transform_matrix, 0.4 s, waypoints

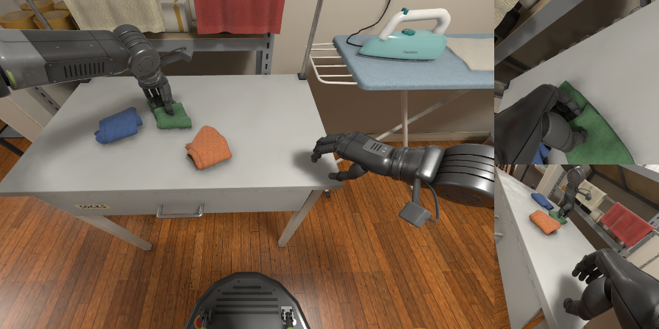R 409 -184 878, 28 27 -92, 65 65 39, 40, tips 15 19 125, 21 74 125, 4 75 125, -13 75 122, -27 77 109. L 651 242 849, -13 -5 -99, -92 -36 14, 21, tips 15 -27 124, 21 -63 125, 4 -62 125, -12 -61 122, -28 -63 109. Base. Head 0 46. Camera 153 -1 1253, 57 0 -82, 0 -100 0
right matrix: -0.709 0.649 0.276 0.409 0.705 0.654 0.274 -0.184 -0.002 0.389 -0.921 0.878; gripper: 0.040; thumb: 0.015 0.019 0.125; index: 0.021 0.074 0.125; middle: 0.004 0.075 0.125; ring: -0.013 0.075 0.122; little: -0.027 0.077 0.109
left matrix: 0.363 -0.922 -0.135 0.651 -0.932 -0.359 -0.051 0.242 -0.001 0.144 -0.990 0.849; gripper: 0.021; thumb: 0.015 -0.027 0.124; index: 0.021 -0.063 0.125; middle: 0.004 -0.062 0.125; ring: -0.012 -0.061 0.122; little: -0.028 -0.063 0.109
base: 0.000 0.000 0.000
head: -0.001 0.797

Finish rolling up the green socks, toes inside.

right matrix: -0.709 0.648 0.277 0.409 0.705 0.654 0.275 -0.184 -0.003 0.390 -0.921 0.878; thumb: 0.015 0.020 0.124; index: 0.021 0.075 0.125; ring: -0.012 0.075 0.121
left matrix: 0.362 -0.922 -0.134 0.649 -0.932 -0.358 -0.051 0.240 -0.001 0.144 -0.990 0.851; gripper: 0.000; thumb: 0.015 -0.034 0.124; index: 0.021 -0.055 0.125; middle: 0.004 -0.054 0.125; ring: -0.012 -0.052 0.122; little: -0.027 -0.055 0.109
